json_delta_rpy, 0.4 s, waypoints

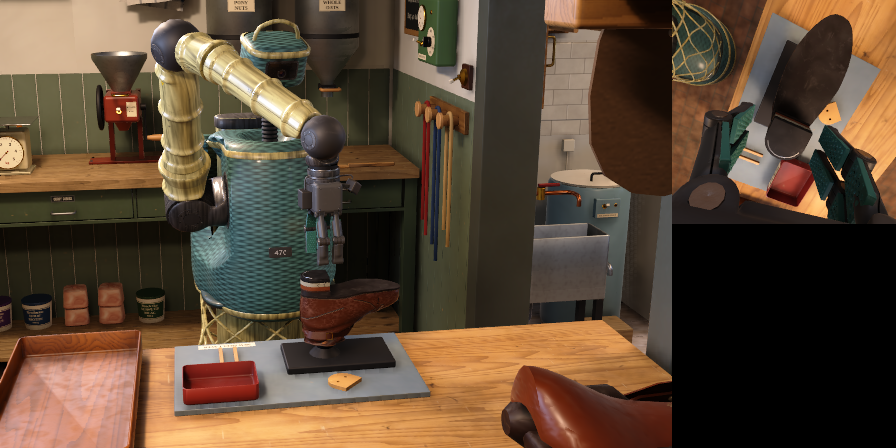R 741 5 1101, 0 0 -100, 100 9 0, 74. Camera 2426 -344 1629, -94 21 -26, 22 98 0

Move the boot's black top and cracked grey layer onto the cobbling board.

{"arm": {"position": {"x": 20.3, "y": -15.6, "z": -6.7}, "rotation": {"roll": -0.4, "pitch": -0.2, "yaw": -7.6}, "grip": 0.63}}
